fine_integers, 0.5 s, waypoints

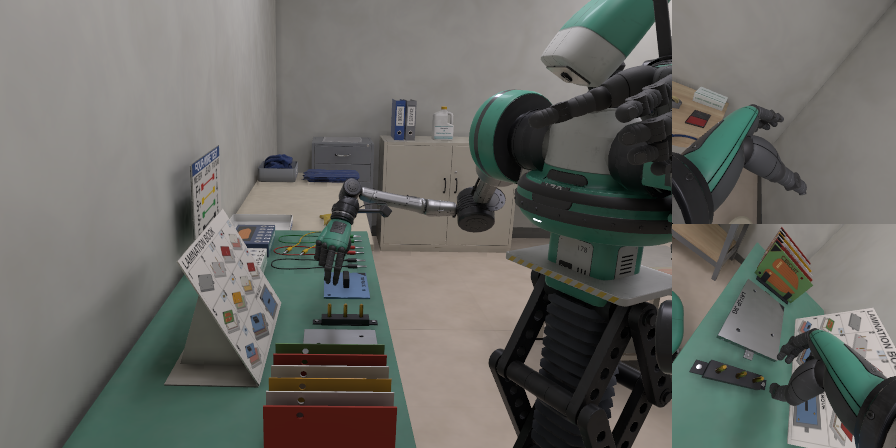R 296 -470 127, 14 -4 -99, 64 76 6, 39, tips 15 18 124, 24 71 126, 6 74 125, -10 40 66, -21 39 60. L 506 376 585, 93 -21 -29, -25 -97 -8, 96, tips 15 12 123, 21 -106 124, 4 -106 125, -13 -107 122, -28 -104 102. Base. Camera 912 710 623, -45 -85 -26, -89 46 2
29619,-46956,12680,10316,28106,132,3932,1517,1849,12444,2393,7116,12570,607,7445,12542,-994,3994,6594,-2130,3881,5955,50634,37571,58535,24279,-3828,18233,9600,1502,1196,12309,2112,-10564,12424,397,-10617,12530,-1256,-10692,12153,-2815,-10436,10223,0,0,0

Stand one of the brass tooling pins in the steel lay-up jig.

30504,-47425,7232,10425,27987,-62,2320,1515,2890,12350,2292,6468,12470,605,6485,12443,-1000,4003,6591,-2057,3866,5947,50657,37577,58500,24290,-3809,18240,9600,1501,1195,12310,2112,-10562,12425,397,-10616,12531,-1257,-10692,12153,-2816,-10435,10223,12,13,1
